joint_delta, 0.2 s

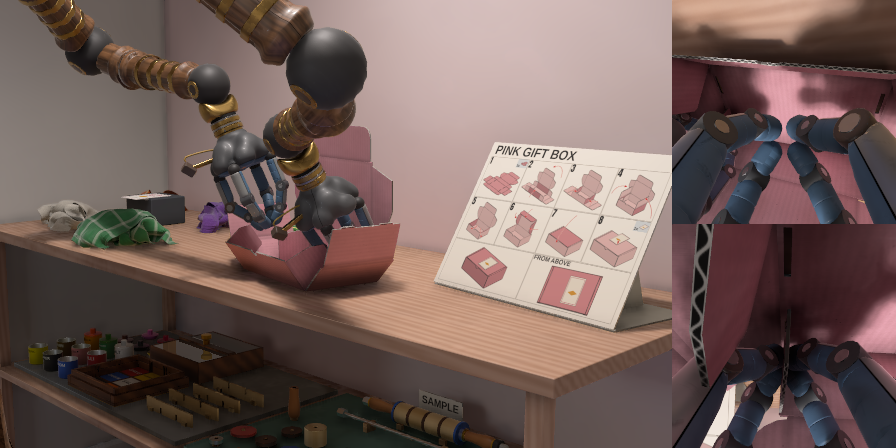R joints 46 54 -116 105 16 -74 35, 654 -117 44, 52 -6 -85, 62 72 32, 2, tips 0 -10 178, 11 2 177, 0 11 178, -10 -1 177. L joints 49 63 -118 121 38 -63 37, 540 30 116, 28 -30 -91, -61 68 -41, 14, tips 0 17 179, 16 0 179, 0 -16 179, -18 0 180. Torso joints 494. Base. Camera -323 -1514 373, 55 82 -15, 83 -55 0

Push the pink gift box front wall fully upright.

R497498500489509505495498t500520487i473498481m500470480r527502480 L544453422561341477548501t500500500i501500500m500499500r501500499 B500500500
